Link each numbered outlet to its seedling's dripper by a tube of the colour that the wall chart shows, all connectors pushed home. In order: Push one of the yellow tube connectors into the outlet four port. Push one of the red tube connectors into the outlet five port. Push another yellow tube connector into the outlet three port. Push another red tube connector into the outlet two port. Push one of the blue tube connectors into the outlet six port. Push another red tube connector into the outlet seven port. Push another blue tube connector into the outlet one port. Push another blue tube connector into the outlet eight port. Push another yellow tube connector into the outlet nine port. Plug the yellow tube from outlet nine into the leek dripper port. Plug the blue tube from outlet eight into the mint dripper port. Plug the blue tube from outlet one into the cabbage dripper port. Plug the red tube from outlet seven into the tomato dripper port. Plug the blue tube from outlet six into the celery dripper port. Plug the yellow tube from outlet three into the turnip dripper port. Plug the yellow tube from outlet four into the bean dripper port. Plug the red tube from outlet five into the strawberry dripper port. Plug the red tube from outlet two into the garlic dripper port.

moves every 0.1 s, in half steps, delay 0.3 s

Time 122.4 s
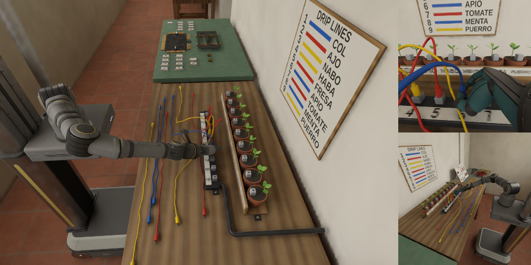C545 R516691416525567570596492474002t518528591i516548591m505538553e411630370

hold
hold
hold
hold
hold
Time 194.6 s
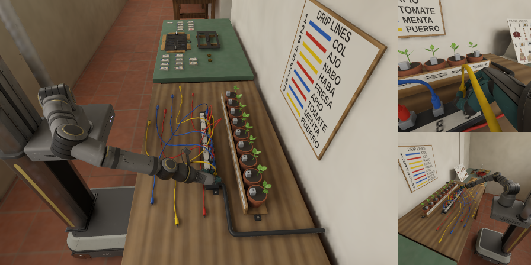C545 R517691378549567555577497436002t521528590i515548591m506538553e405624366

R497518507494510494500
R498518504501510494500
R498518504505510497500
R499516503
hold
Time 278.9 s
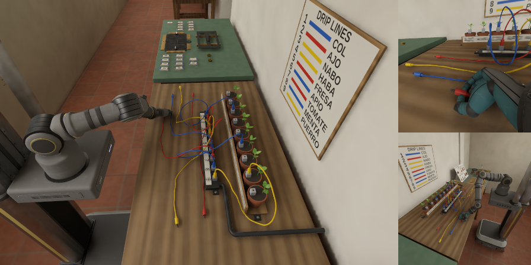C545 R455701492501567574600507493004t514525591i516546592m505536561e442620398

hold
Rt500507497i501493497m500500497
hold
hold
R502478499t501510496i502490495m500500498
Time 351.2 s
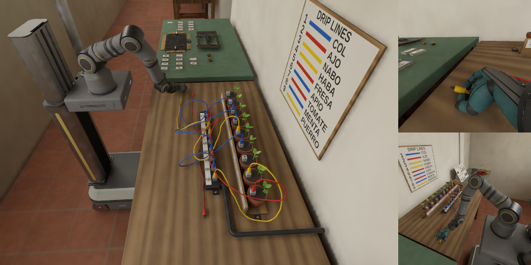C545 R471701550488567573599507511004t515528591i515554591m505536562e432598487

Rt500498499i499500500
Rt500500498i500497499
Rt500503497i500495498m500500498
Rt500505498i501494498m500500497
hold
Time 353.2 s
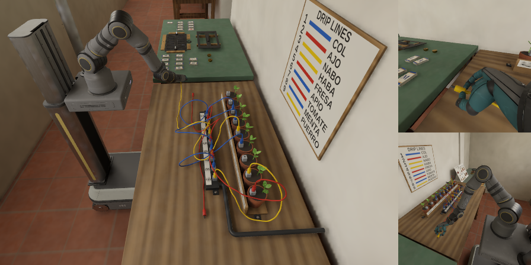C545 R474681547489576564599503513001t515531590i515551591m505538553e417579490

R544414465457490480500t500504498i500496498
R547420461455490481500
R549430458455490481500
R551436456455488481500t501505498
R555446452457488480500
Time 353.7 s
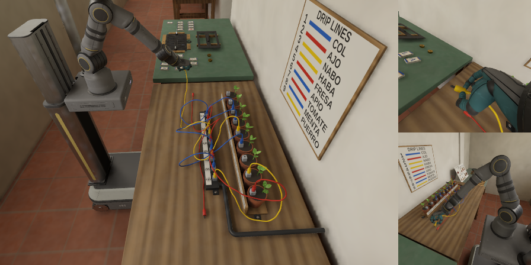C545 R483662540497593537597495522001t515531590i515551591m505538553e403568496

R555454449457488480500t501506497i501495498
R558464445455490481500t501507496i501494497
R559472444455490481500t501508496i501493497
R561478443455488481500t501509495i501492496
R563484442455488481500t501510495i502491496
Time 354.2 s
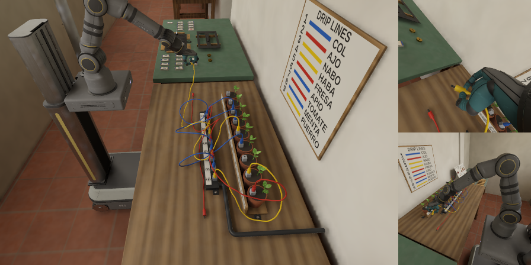C545 R494650529509599506594489533001t515531590i515551591m505538553e400567504

R563488439456488478500i502490495
R565496438456488478500t501511494
R567500437456488478500
R568504436455488481500
R570506435457490480500
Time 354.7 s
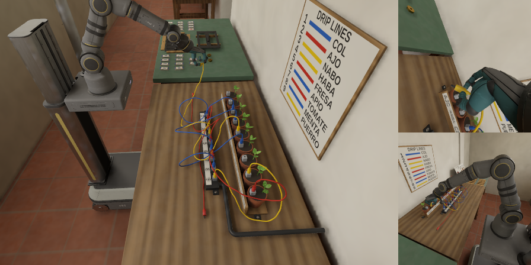C545 R508646516524594476589489544001t515531590i515551591m505538553e405569508

R571508432457490480500
R574514430457488480500
R576522426455488481500
R581536426457488480500
R582558432461490482500
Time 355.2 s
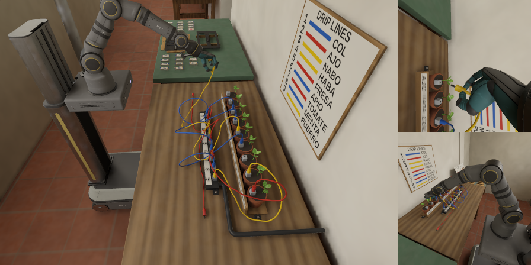C545 R523646502539578451584492554000t515531590i515551591m505538553e415576512

R574578442470492486500
R562596456
R542594469
R523582483
R507558493
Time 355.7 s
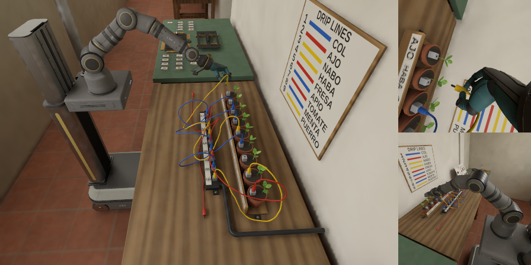C545 R540656488551557436579499562000t515531590i515551591m505538553e429592513

Rt501509495i501492496
Rt501505497i501495498
R499502498t501504498i501496499
hold
Rt500505498
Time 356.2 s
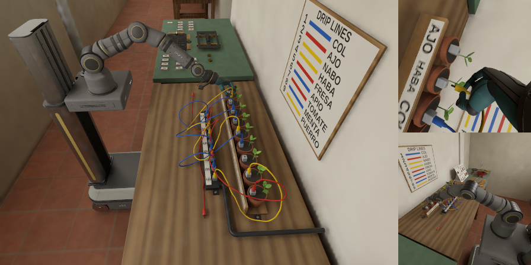C545 R544669485552555435578499562001t515531590i515551591m505538553e434601513

hold
hold
hold
hold
R496500498501500497500
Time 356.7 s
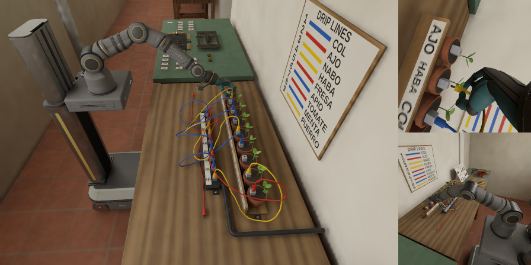C545 R544670485552555435578499562001t515531590i515551591m505538553e434601512

R493502497501500494500
R493506497
R498510497502500496500
R499512498
R502512499
R500510500
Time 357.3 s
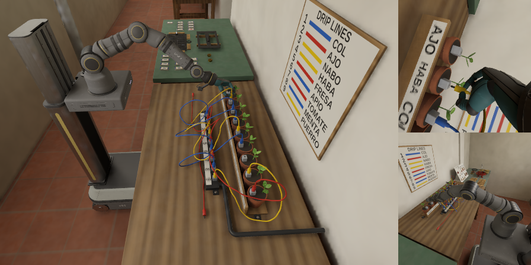C545 R543670485554554435578497562001t515531590i515551591m505538553e434601513

Ri501495498
Rt502506497i501494497
Rt502507496i501493496
Rt502509496i501492496
Rt502510495i501491495
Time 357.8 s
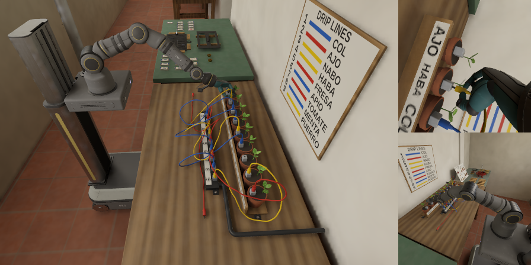C545 R543672485554554436578496562001t514531590i516551591m505538553e434602513

R500506496502500499500t503515491i503486492
R497510495506500494500t504518489i504484490
R497512495509500492500
R498516497510500494500i504483490
R499516498507496496500
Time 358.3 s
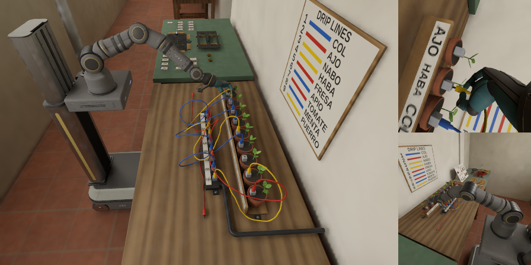C545 R543672485555554436578494562000t514531590i515551591m505538553e435602513

R499518498504488500500
R501520497503482501500
R501520497501478502500
R501520497501476502500
R501518497499476503500
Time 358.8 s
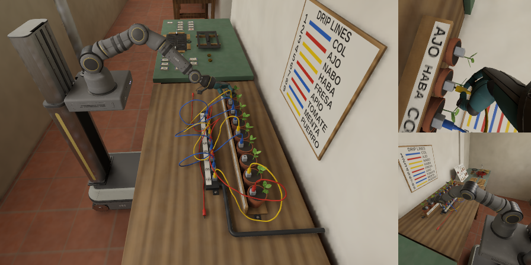C545 R543673485559555441576488564000t513532589i515551591m505538553e435602508

R501514497501480502500
R499512498501486502500
hold
hold
hold
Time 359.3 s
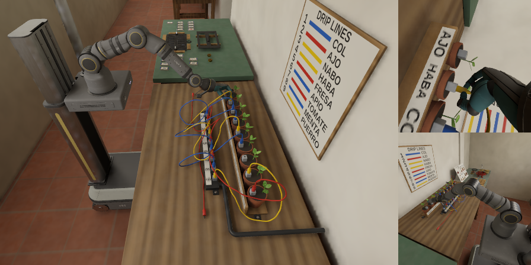C545 R543674485568555451564488576000t513532589i515552591m505538553e435602500

hold
R501506497498500501500t503509495i502490495
R501502497t500500501i500499500
R501500497t500499500i500501500
R497498499t500498500i500502500
R485486510t500498500i500502500
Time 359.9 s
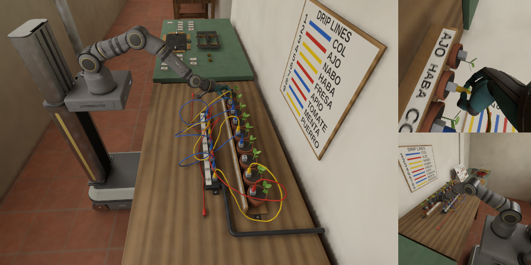C545 R543674485568555452563488577000t513532589i515552591m505538553e435602500

R470468519t500497501i500502500
R458434524t500493502i499504500m500499504
R454406521501500502500t501493501i500502500m500499506
R457384522509504506500i500501500m500499506
R460376530518508510500m500500505
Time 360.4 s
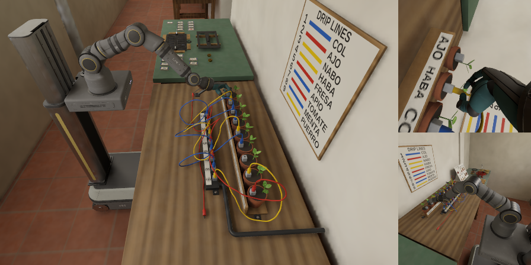C545 R539670487568555452563489577006t513527590i515556592m505537554e432595502

R459386552530512514500m500500504
R456404573537514517500t501499500
R452430589541516519500
R452450596541516519500
R454468600541516519500
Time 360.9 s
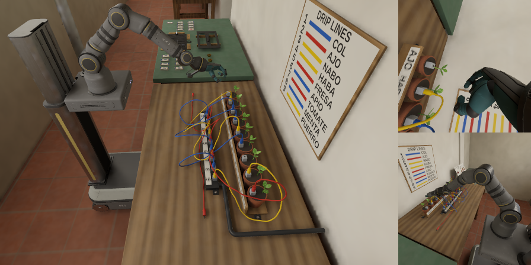C545 R530647496561566457568483571012t514522591i514557592m505536562e418578501

R454478600541516519500
R454486600542516521500
R454490600542516521500
R452494601542516521500
R451496602541516519500
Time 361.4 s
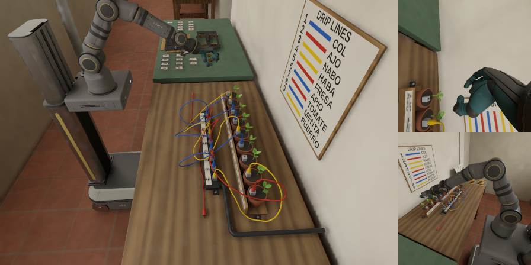C545 R520640517547584473579474556012t514522591i514557592m505536562e409571504

R449496607541514519500
R449498607538514519500
R455498597531512516500
R462498578525510513500
R476500548
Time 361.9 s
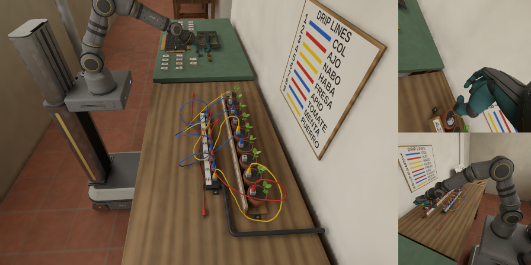C545 R509640540532595495588472538012t514522591i514557592m505536562e403569509

R488500522
R497500507503500501500
hold
hold
hold
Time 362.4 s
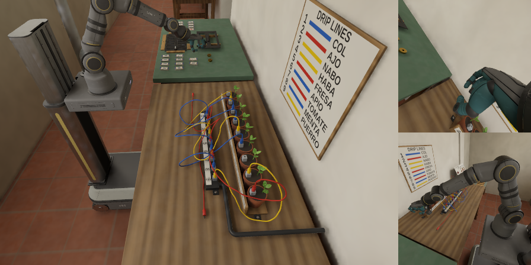C545 R503640551526596504591474531012t514522591i514557592m505536562e401568513

hold
hold
R501500497
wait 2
R501500497 B500498500
B499491500
B498480500
B497468500
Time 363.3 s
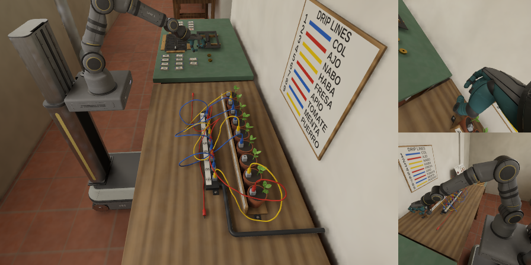C545 R503640551526596505591473531012t514522591i514557592m505536562e401568513

B496458500
B495449500
R501498497 B494442499
B494436499
B493432500
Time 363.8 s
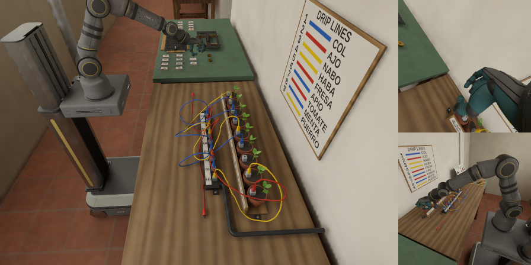C545 R503640533526596505591473531012t514522591i514557592m505536562e400568495

B493430500
B493430500
B493431500
B494434500
B494439499
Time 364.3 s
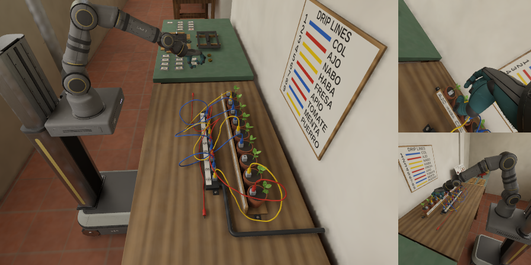C545 R501639498527596505591473531012t514522591i514557592m505536562e398568461

B495446499
B495454500
B496464500
B497474500
B499485500
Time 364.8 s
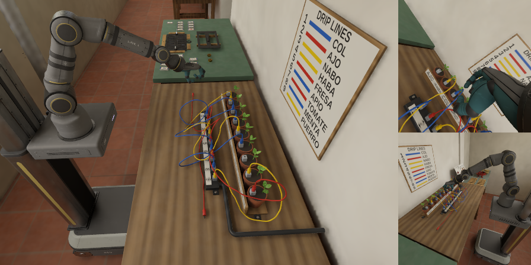C545 R499639467527596505591473531012t514522591i514557592m505536562e397568430

hold
hold
hold
hold
hold
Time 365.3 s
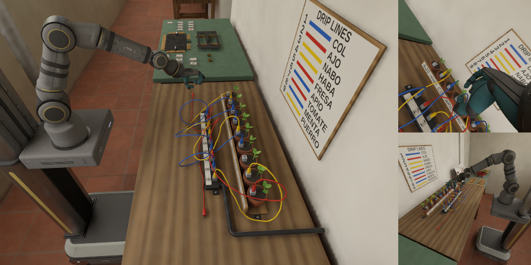C545 R499640460526596505591473531012t514522591i514557592m505536562e397568423

R498504520506502501500
R496510543510504505500
R492518574520508509500
R490524594526510512500
R490528608533512515500
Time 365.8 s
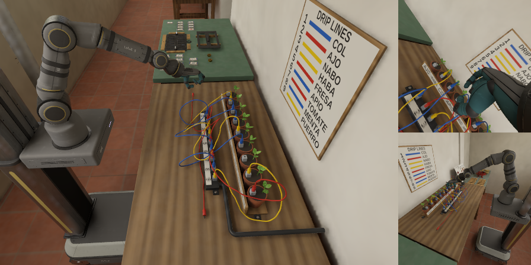C545 R499640463526596507592473530012t514522591i514557592m505536562e397569425

R489532613537514517500
R489536611538516519500
R489540606539516518500
R489550599539514518500
R491560591539514518500
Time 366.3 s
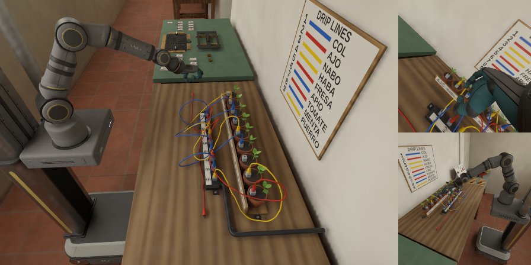C545 R496646486516595526597479516012t514522591i514557592m505536562e401574434

R491572584539514518500
R493580575539516518500
R492592566539516518500
R492602559539516518500
R494612554539514518500
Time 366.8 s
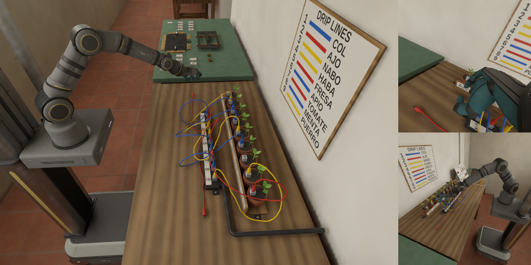C545 R494659506508586551599490500012t514522591i514557592m505536562e407583443

R496616550536514515500
R497616544529512512500
R497610537522508509500
R500594526
R501572516
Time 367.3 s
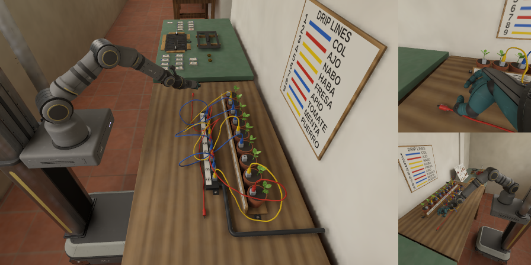C545 R492682519505571570599504489012t514522591i514557592m505536562e417599448

R503542508
hold
R500504500
hold
hold
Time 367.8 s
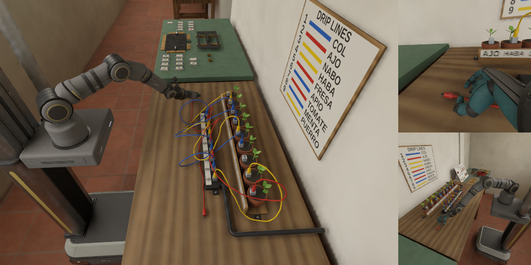C545 R492696523505567574599507488012t514522591i514557592m505536562e422612450

R500504512500494500500
R501510528500486500500
R501516539500482500500
R504520540500480500500
R501522528
R501522513
